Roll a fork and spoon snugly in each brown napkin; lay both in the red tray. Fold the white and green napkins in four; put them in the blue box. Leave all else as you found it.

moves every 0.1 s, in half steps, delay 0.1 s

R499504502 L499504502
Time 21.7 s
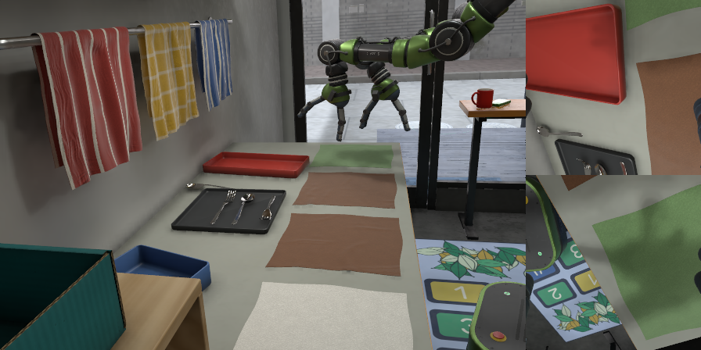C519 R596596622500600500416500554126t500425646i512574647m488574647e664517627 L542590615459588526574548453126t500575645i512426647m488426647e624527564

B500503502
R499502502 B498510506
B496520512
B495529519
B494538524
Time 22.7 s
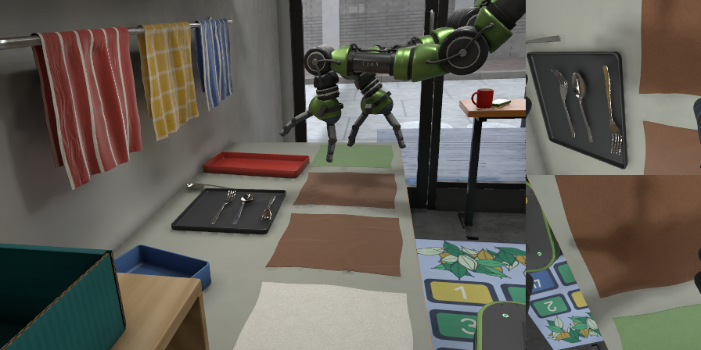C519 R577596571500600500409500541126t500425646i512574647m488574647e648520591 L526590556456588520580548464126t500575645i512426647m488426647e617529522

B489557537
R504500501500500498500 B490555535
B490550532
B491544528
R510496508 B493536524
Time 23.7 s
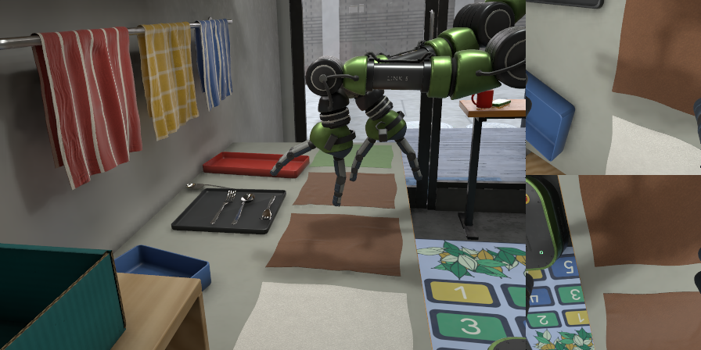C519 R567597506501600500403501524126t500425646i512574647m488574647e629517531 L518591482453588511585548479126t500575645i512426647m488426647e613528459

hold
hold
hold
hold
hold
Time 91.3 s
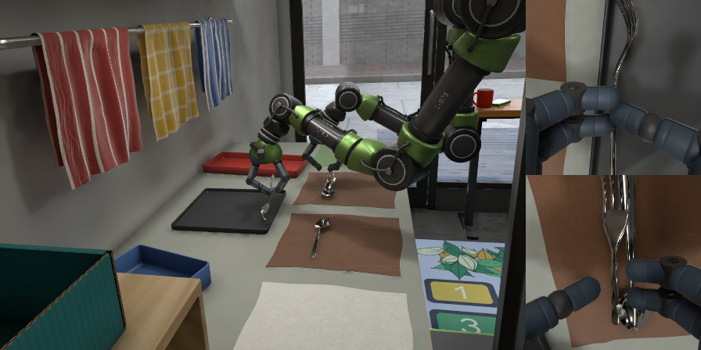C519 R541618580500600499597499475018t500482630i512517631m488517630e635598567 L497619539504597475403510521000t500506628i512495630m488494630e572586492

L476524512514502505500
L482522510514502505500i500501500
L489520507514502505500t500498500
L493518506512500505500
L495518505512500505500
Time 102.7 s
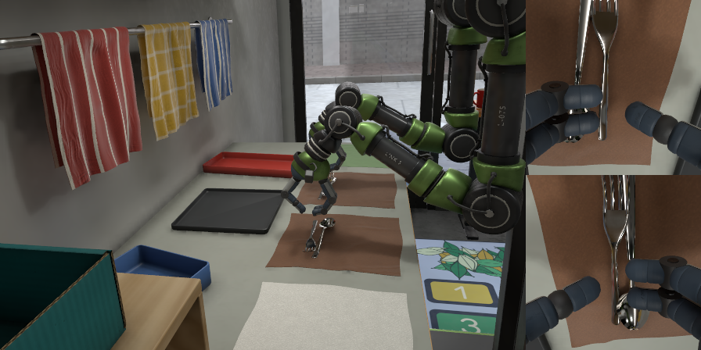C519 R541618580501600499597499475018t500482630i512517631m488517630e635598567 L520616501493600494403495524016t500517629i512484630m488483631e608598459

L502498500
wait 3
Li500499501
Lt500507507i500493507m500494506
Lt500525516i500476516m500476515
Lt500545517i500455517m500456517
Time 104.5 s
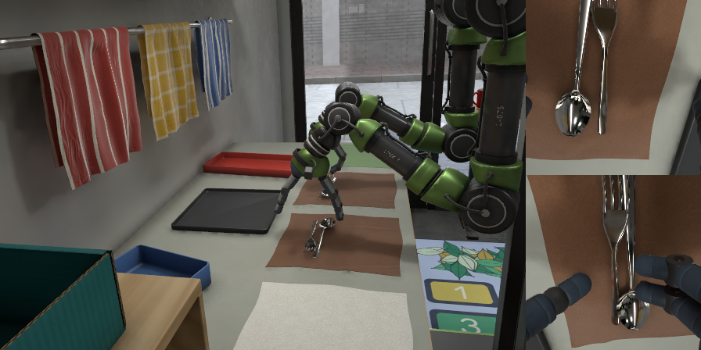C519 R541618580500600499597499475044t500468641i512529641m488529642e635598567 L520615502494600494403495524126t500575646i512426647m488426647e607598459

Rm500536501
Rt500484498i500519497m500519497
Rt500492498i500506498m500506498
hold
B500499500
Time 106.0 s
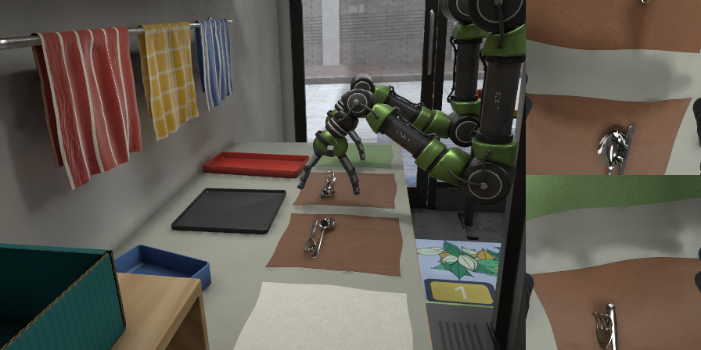C519 R559617618500600499597500474126t500425645i512574647m488574647e653598603 L538615540493600495403495524126t500575646i512426647m488426647e622598495

B497483500
hold
hold
hold
hold
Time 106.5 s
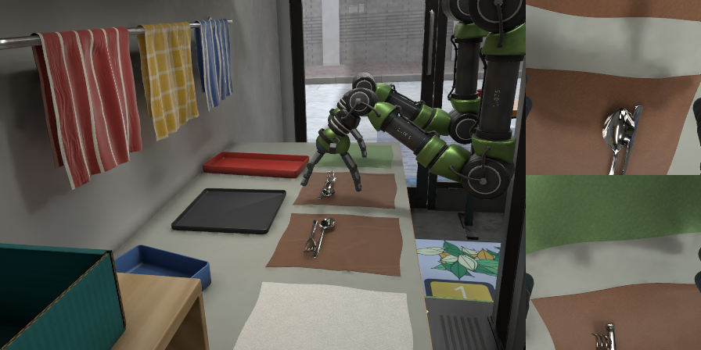C519 R561617623501600500597499474126t500425645i512574647m488574647e656598611 L540615545493600495403495524126t500575646i512426647m488426647e626598504

hold
hold
L503500503
hold
hold
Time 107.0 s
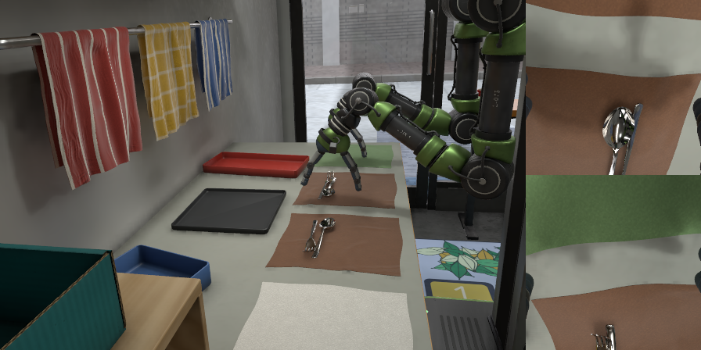C519 R561617624500600499597499474126t500425645i512574647m488574647e656598610 L540615546493600495403495524126t500575646i512426647m488426647e626598504

hold
hold
R494500493t500503500i500497500m500496500 L497500507t500497500i500504500m500503500
R485500481t500512500i500488500m500488500 L493500512501500498500t500489500i500512500m500512500
R479498472t500512500i500488500m500488500 L489500515t500488500
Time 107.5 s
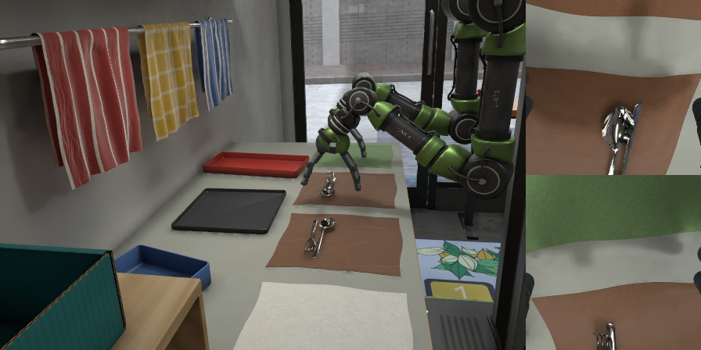C519 R560617623500600500597499474126t500427646i512572647m488572647e656598611 L540615546493600495403495524126t500573646i512428647m488428647e626598504

R477500471t500511500i500489500m500489500 L487502515503500497500t500489499i500509499m500510499
R477498471500498500500t500511500i500489500m500489500 L487502515503500497500t500490499i500509499m500510499
R477498471t500511500i500489500m500489500 L487502515503500497500t500489500i500510500m500511500
R477498471t500511500i500489500m500489500 L487500515t500488500i500511500m500512500
R477500471t500511500i500489500m500489500 L489500515501500498500t500488500i500511500m500512500
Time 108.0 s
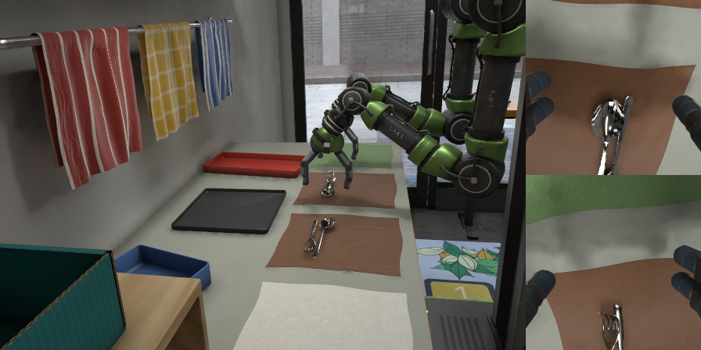C519 R555617617501600500597499475091t500445646i512553647m488553647e651598611 L537615549496600497403496524092t500555645i512445647m488446647e622598506

R476500469500498502500t500511500i500489500m500489500 L489500515501500496500t500488500i500511500m500512500
R476498469t500511500i500489500m500489500 L487500515503500495500t500488500i500511500m500512500
R476498469t500511500i500489500m500488500 L487502515t500488500i500511500m500512500
R477498471t500511500i500488500m500488500 L487502515503500497500t500488500i500512500m500512500
R477498471t500512500i500488500m500488500 L487502515503500497500t500488500i500512500m500512500
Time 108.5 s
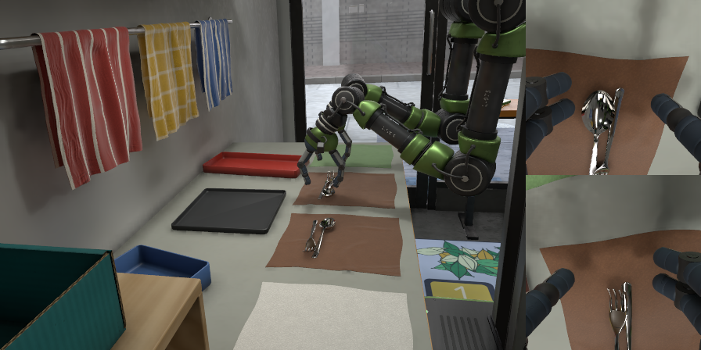C519 R550616610500600500597500475060t500461646i512538647m488537647e646598611 L534615552498600498403499524058t500538646i512461647m488463647e618598509

R477498471t500502499i500498499m500498499 L487500515t500495500i500512500m500505500
R478500474498498500500t500506499i500495499m500495499 L487502515t500495500i500506500m500505500
R479502480t500502500i500499500m500499500 L487504515t500499500i500501500m500501500
R480504486t500506500i500495500m500496500 L487504515t500495499i500502499m500504499
R481504488500500500500t500502500i500498500 L487504515t500498500m500502500
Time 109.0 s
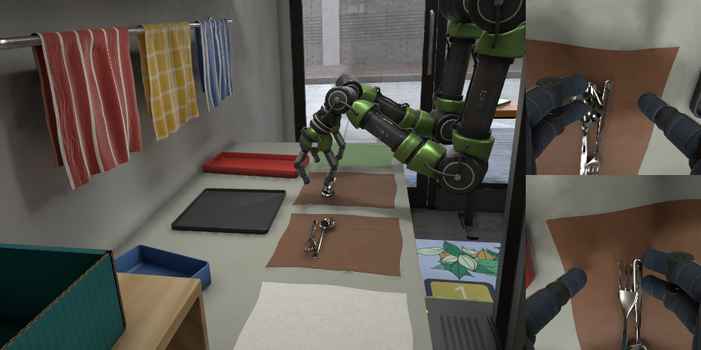C519 R545616604500600500597500476042t500470645i512530646m488529646e641598610 L531615554499600500403500524040t500529646i512472647m488472647e614597511

R479504489t500502500i500498500m500498500 L487506515t500497499i500504499m500503499
R481506488t500506498i500496499m500496499 L487506513t500501500i500500501m500499500
R481504488t500502500i500499500m500499500 L487506513t500501500i500501500m500501500
R481504488t500504499i500496499m500497499 L487504513
R481504488t500497501i500500501m500500501 L487504515m500500501
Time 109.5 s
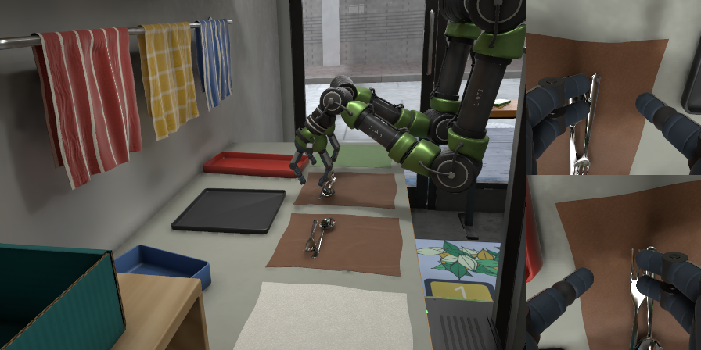C519 R541616601500600500597500476033t500475645i512526646m488526646e637597610 L528616557500600500403500524036t500527645i512473647m488474646e612597513

R481504488 L485504516
R481504488 L485506516
R481504488 L487506513
R481506490 L487506513
R483506490 L487506513
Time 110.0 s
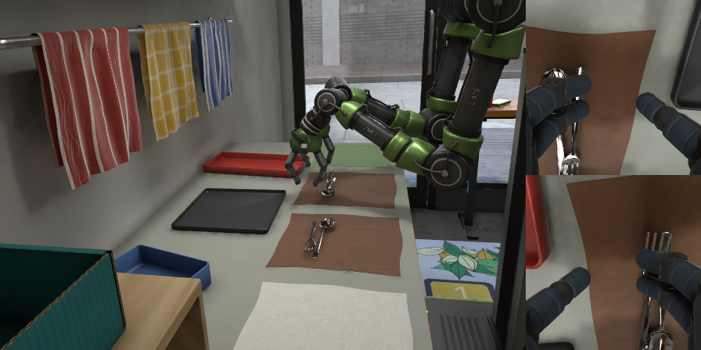C519 R536617598500600500597500476036t500473645i512526647m488526647e632596609 L525617560500600500403500524036t500527645i512474646m488474647e609596515

R486510493 L490510511
R493518497 L496518507
R498522500 L499522504
R500524502 L500524502
R500526502 L502524501
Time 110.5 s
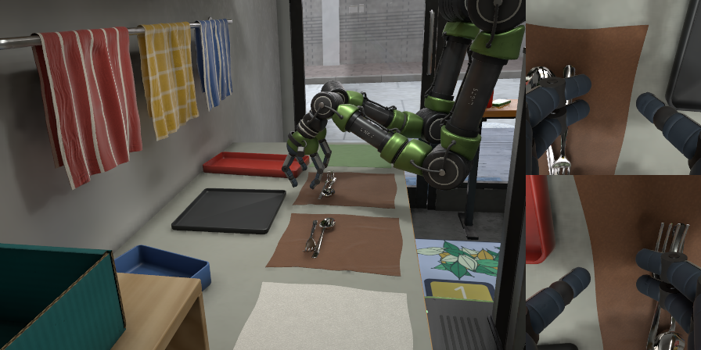C519 R533619597500600500597500476036t500473645i512526647m488526647e631596608 L523619561499600500403500524036t500527645i512474646m488474647e608596516

R500526502 L500526502
R500526502 L500526502
R501524504 L500524502
R501518504 L500518502
hold
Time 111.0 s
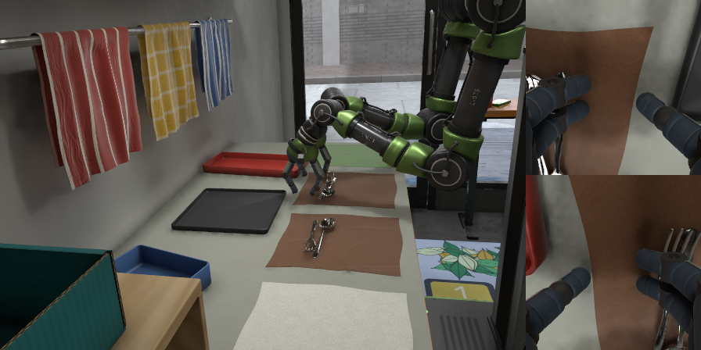C519 R533625597500600500597500476036t500473645i512526647m488526647e632596608 L522625561499600500403500524036t500527645i512474646m488474647e609596515

R502504501 L502504501
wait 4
R503502503 L503502503
R503504505 L503502505
hold
L501502504
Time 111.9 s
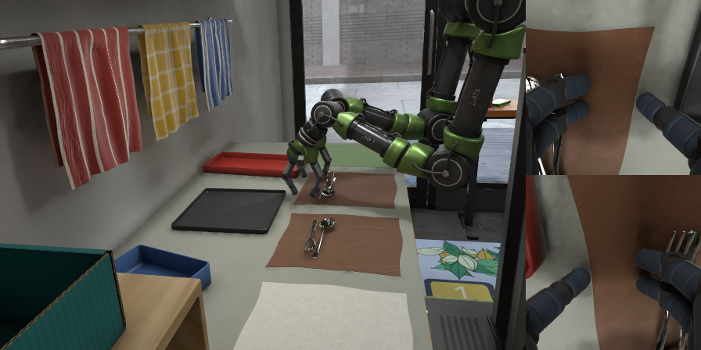C519 R533626597500600500597500476036t500473645i512526647m488526647e633596608 L523625561499600500403499524036t500527645i512474646m488474647e609596515

hold
hold
hold
R500504502 L502506501
R500508502 L502510501
R500512502 L502512501
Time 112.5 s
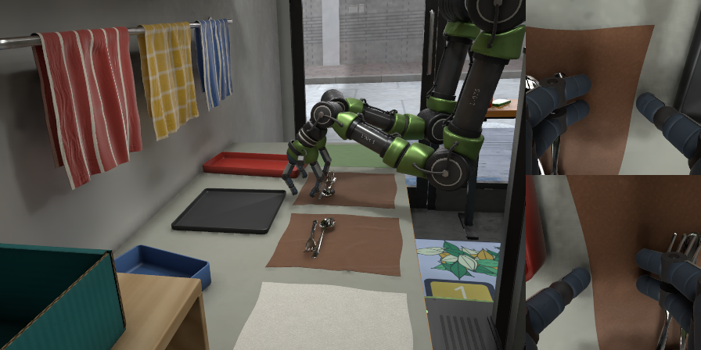C519 R533626598500600500597500476036t500473645i512526647m488526647e633596608 L522626562499600500403499524036t500527645i512474646m488474647e609596515

R502512501 L502512501
hold
R502506501 L502506501
hold
Lm500500499
hold
Ri500500499
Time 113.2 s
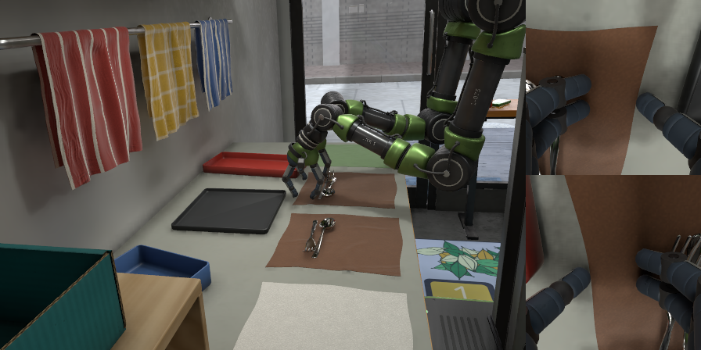C519 R533627597500600500597500476036t500473645i512526647m488526647e633596608 L523627562499600500403499524036t500527645i512474646m488474647e610596514

Rm500501499
hold
Lm500501500
R503506503 L502506501
Li500499501
Ri500500501m500500501 Lm500500501
hold
L500506502
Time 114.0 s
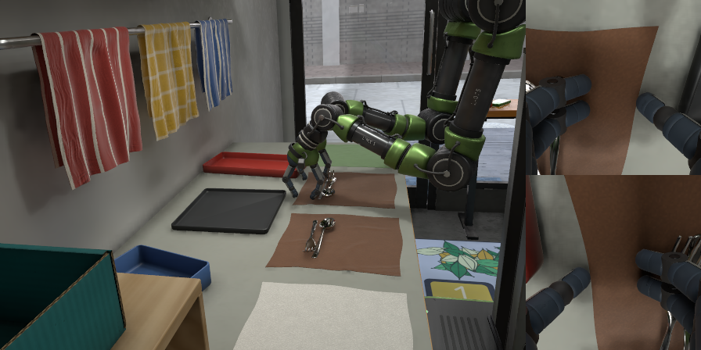C519 R533628597500600500597500476036t500473645i512526646m488526646e633596609 L523628562499600500403499524036t500527645i512474646m488474646e610596514

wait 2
R502506501t500502500i500499500m500499500 L502508501500500500500t500499500i500501500m500501500
R504506501t500506498i500496499m500496499 L504508501t500495499i500504499m500504499
Rt500501500i500499500m500499500 Lt500499500i500501500m500501500
R506506501t500505498i500496499m500496499 L506506501t500495499i500504499m500504499
Rt500508498i500493499m500493499 Lt500499501i500502501m500502501
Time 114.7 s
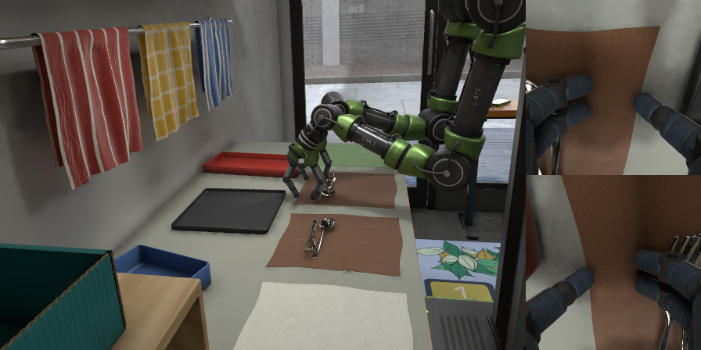C519 R533628597500600500597500476031t500476645i512524646m488524646e633596609 L523628561500600500403500524032t500525645i512476646m488475646e610596514

R506506501t500502501i500498501m500498501 L506506501t500497501i500504501m500504501
Rt500501502i500497501m500497501 Lt500497501
R505504503t500501502i500497501m500497501 L506506501t500495500i500504500m500504500
R507506503t500503501i500496501m500496501 Lt500495500i500505500m500505500
Rt500500501i500500501m500500501 L504508501i500505500m500505500
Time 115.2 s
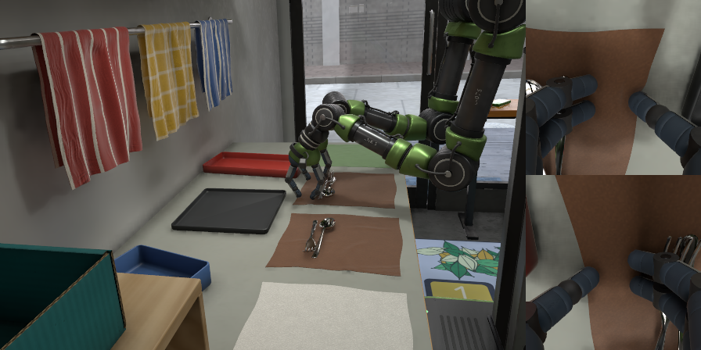C519 R534628597500600500597500476023t500480645i512520647m488520647e634596609 L524628561500600500403500524024t500520646i512479647m488479647e610596514

Rt500507498i500495499m500495499 L504506501i500501500m500501500
Rt500513495i500490497m500490497 Lt500492497i500506498m500506498
Rt500515494i500489496m500489496 Lt500486495i500510497m500510497
Rt500509496i500491497m500492497 Lt500486495i500510497m500510497
Rt500492504i500504502m500504502 Lt500492497i500507498
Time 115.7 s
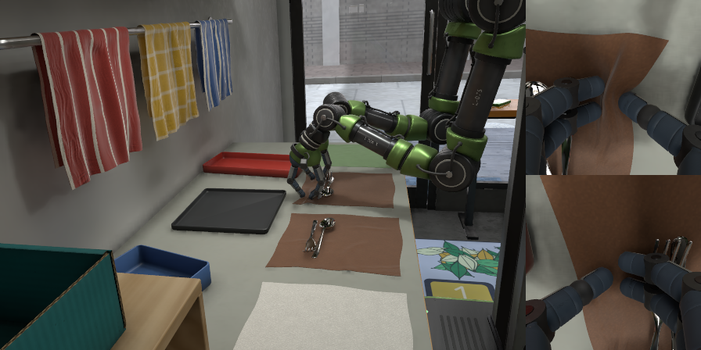C519 R535628597500600500597500476004t500491642i512512645m488512645e635597609 L524628561500600500403500524011t500513644i512485645m488483645e611597514

Rt500489505i500508503m500507503 Lt500499500i500503500m500504500
Ri500509504 Lt500503502i500500501m500501501
Rt500494502i500508503m500506502 Lt500504502i500498501m500499501
Rt500494502i500507503m500505502 Lt500504502i500498501
R502506501m500505502 Lt500503502i500498501m500498501
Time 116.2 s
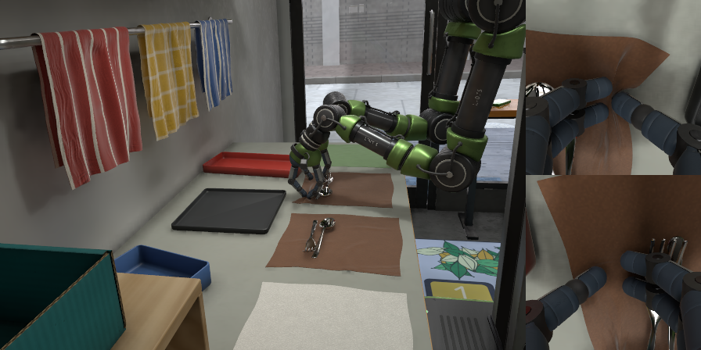C519 R534628597500600500597500476012t500485645i512514646m488515646e635597609 L524628561500600500403500524001t500508643i512490645m488489645e611597514

Rt500495502 Li500498501
Ri500507502 Lt500502501m500498501
Rt500495501m500504501 Lt500502501i500498501
Lm500498501
Rm500504501 Li500498501
Lt500502501
Lm500498501
Rt500498501 Lt500501501
R502504501 Lt500497499i500502500m500502500
R502500501t500495501i500509502m500506501 Lt500491496i500506498m500506498
R502496501t500488501i500517501m500514501 Lt500486493i500510496m500510496
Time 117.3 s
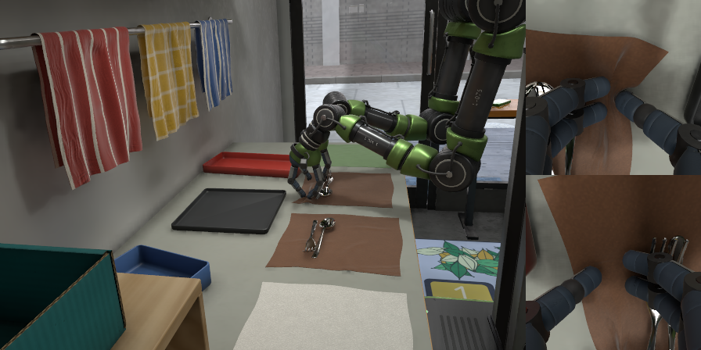C519 R534628597500600500597500476017t500482646i512516647m488516647e634597609 L524628561500600500403500524004t500510645i512489646m488488646e611597514

R500494502t500486500i500517500m500514500
R496494501t500491499i500514499m500506499 Lt500492496i500507497m500508497
R492496500500500498500t500500499i500501499m500499499
R488498501499500496500t500504499i500494499 Lt500494498
R485500499499500494500t500504500i500492500m500497500
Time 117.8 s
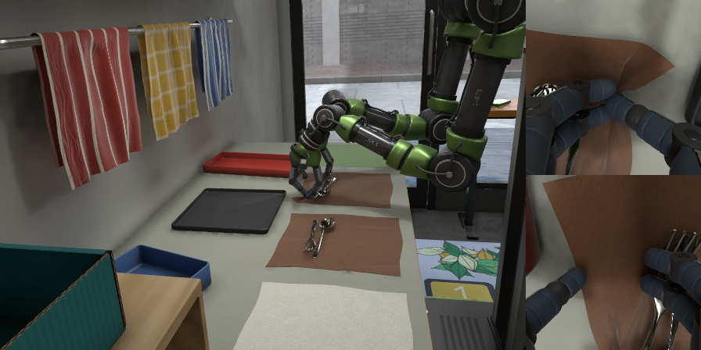C519 R534626597500600500597500476044t500470646i512533647m488528647e633596608 L524628561500600500403500524000t500502641i512493644m488494644e611597514

R485502499499500494500 L502500501i500507498
R485502499499500494500i500497500 Lt500494497m500506498
R490504500
R494508501 Lt500493497i500507497m500506498
R499512502 Li500507497m500507498
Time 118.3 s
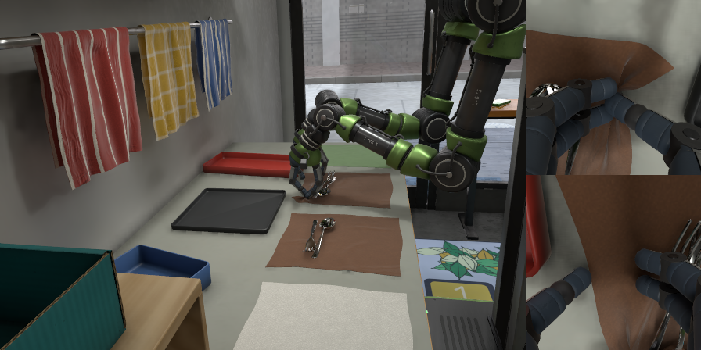C519 R531626596504600499597496476035t500474646i512525647m488525647e628595608 L524628561500600500403500524000t500502641i512494644m488494644e611597514

R502514501
Lm500507497
R503510503500500498500 Lt500492496i500508497
Lm500507497
hold
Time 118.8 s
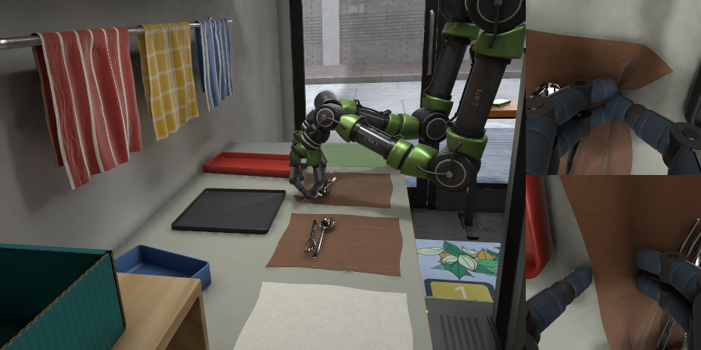C519 R530627597504600499597496476034t500474645i512525647m488525647e628595608 L524628561500600500403500524000t500502642i512495644m488495645e611597514

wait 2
R506508501t500501501i500497500m500497500
R508508500500500500500t500504501i500495500m500495500
R510508500i500495500m500495500
R513510501500500502500t500505500i500495500m500495500
R513510501t500507499i500495500m500495500
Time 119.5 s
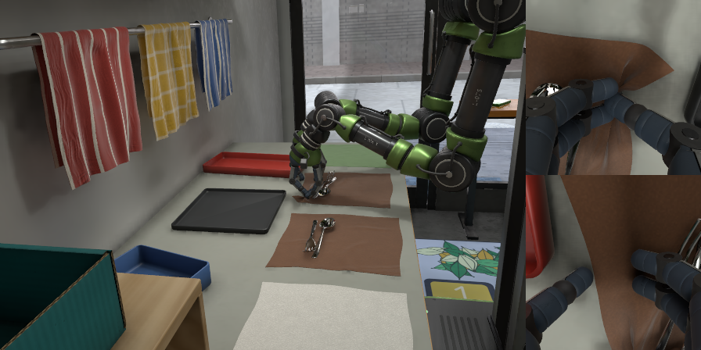C519 R530627597503600499597497476030t500475646i512522647m488521647e628595608 L524628561500600500403500524000t500502642i512495645m488495645e611597514

R513510501500500500500i500495500m500495500
R512510499500500500500t500507499i500495500m500495500
R512508499t500506500i500495500m500495500
R512508499500500500500t500506500i500495500m500495500
R512508499500500500500t500506500i500494500m500495500
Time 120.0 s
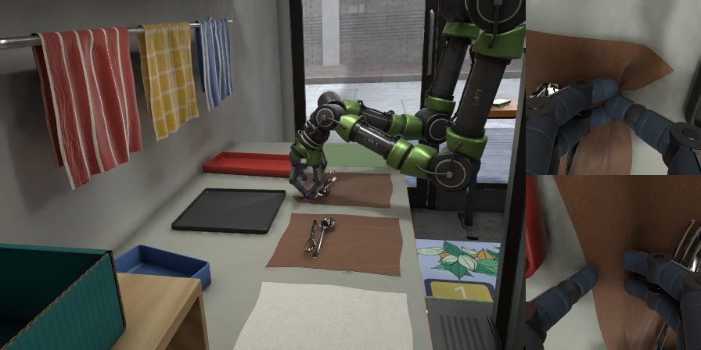C519 R531628596501600500597499476019t500479646i512515647m488515647e631596608 L524628561500600500403500524000t500502642i512495645m488495645e611597514

R512508499500500502500t500507500i500494500m500495500
Rt500507499i500494500m500495500
R511508502t500507499i500494500m500494500
Rt500507499i500494500m500494500
Rt500506500i500494500m500494500
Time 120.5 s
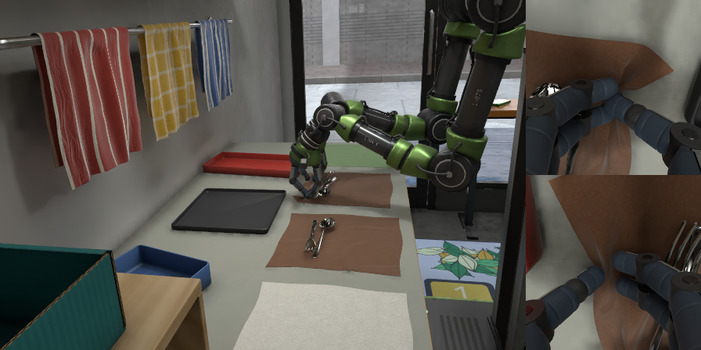C519 R532628596499600500597501476005t500486646i512507647m488508647e633596608 L524628561500600500403500524000t500502642i512495645m488495645e611597514

Rt500505500i500494500m500494500
Rt500506500i500499500
Rt500507499
Rt500508499
Rt500505498i500495498m500495498
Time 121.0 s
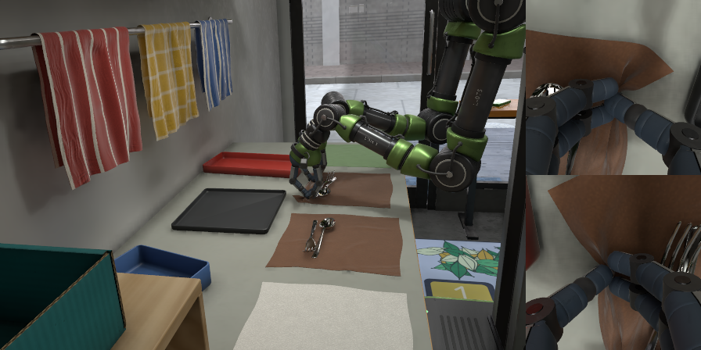C519 R533627596500600500597500476000t500491647i512505648m488503648e633596608 L524628561500600500403500524000t500502642i512495645m488495645e611597514

Rt500511495i500490496m500490496
Rt500517491i500485493m500485493
Rt500519490i500484493m500484492
hold
Ri500485493
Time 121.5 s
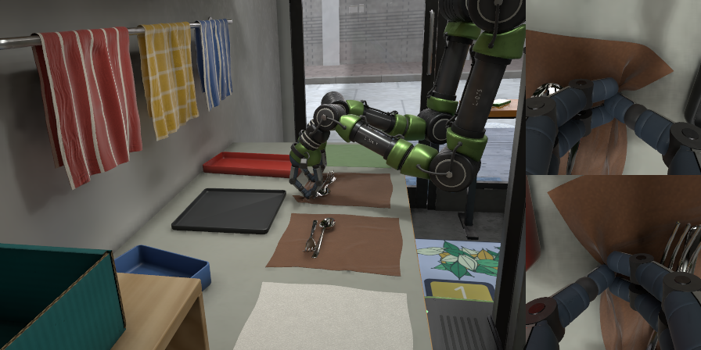C519 R533627596500600500597500476000t500492647i512504647m488503648e633596608 L524628561500600500403500524000t500502642i512495645m488495645e611597514

hold
R502504501 L502498501
R504498501 L502492501
R506492501 L504488501
R506486501 L506484501
R506482501 L508482500m500507497
R506482501 L508484500
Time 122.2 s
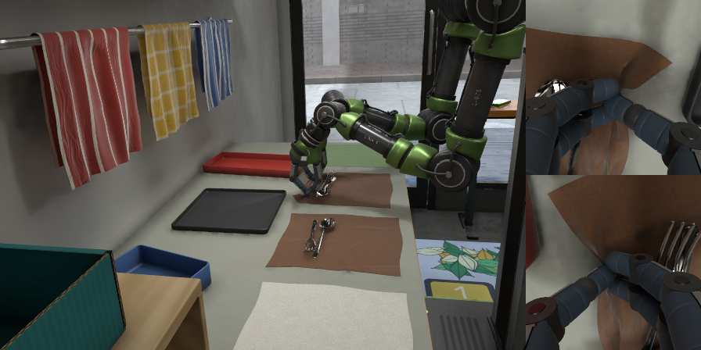C519 R533626596500600500597500476000t500492646i512503647m488503648e633596608 L525625561500600500403500524000t500501641i512495645m488495645e611597514

R506486501 L506488501
L503494503
hold
hold
hold
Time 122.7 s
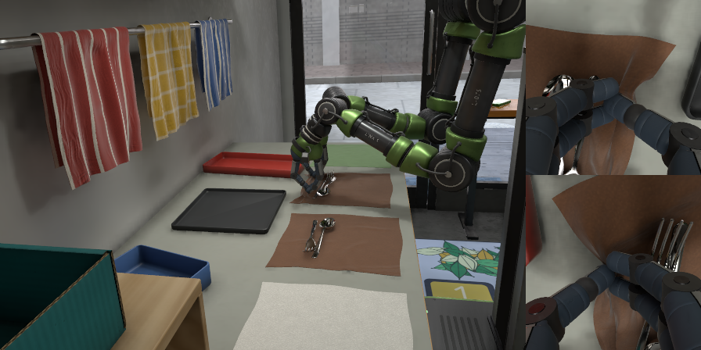C519 R534624596500600500597500476000t500492646i512503647m488503648e633596608 L525623561500600500403500524000t500501641i512495645m488495644e611597514

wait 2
Lt500494498i500506498m500505498
Lt500500501i500501500m500501500
Lt500504502i500497501m500497501
Li500498501
L502500501t500502501
Lt500500501i500501500m500501500
Lt500494498i500506498m500506498
Lt500488494i500510495m500510496
hold
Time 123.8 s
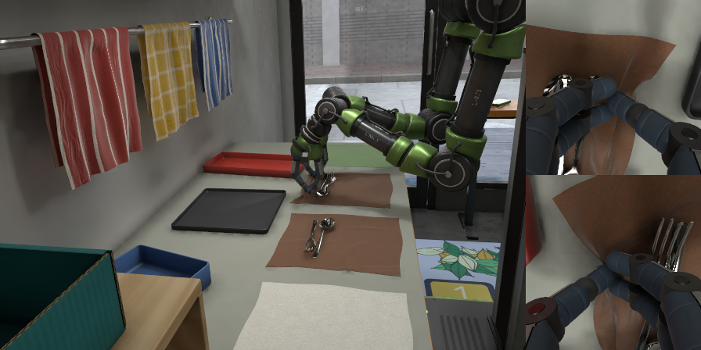C519 R534624596500600500597500476000t500492646i512503647m488503648e633596608 L525623561500600500403500524000t500503644i512494646m488494645e611597514

Lt500496498i500504498m500504498
Lt500502502i500499501m500499501
hold
hold
Li500501500
Lt500499500m500501500
hold
hold
Li500502499m500502499
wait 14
L498502499500500498500
L493504497t500504500i500497500m500497500
L491504496499500496500t500515501i500487501m500487501
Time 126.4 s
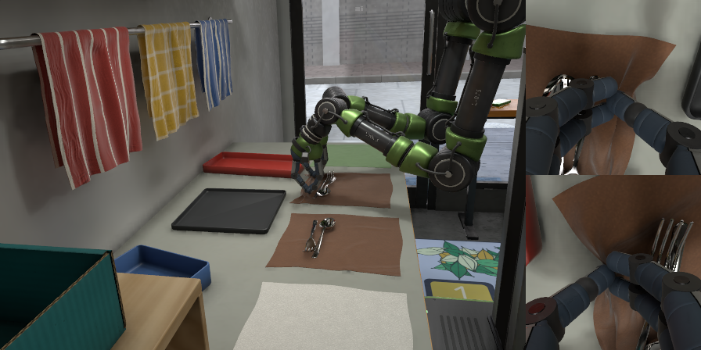C519 R534624596500600500597500476000t500492646i512503647m488503648e633596608 L525623561500600500403500524000t500503645i512494646m488494646e611596514

L491504496499500496500t500523501i500485500m500485500
L490504494499500496500t500521501i500481501m500481501
L490504494499500496500i500487500m500487500
L491504496499500496500
L489504496499500496500
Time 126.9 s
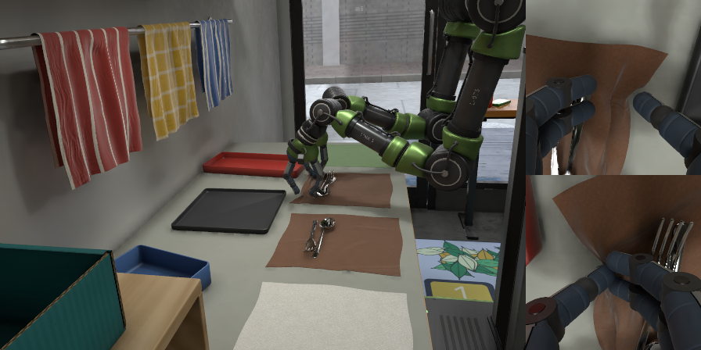C519 R534624596500600500597500476000t500492646i512503647m488503648e633596608 L523624559503600499403503524033t500526646i512476647m488476647e608596515

L489504496
L491506496
L493508497
L494510499
L496510499
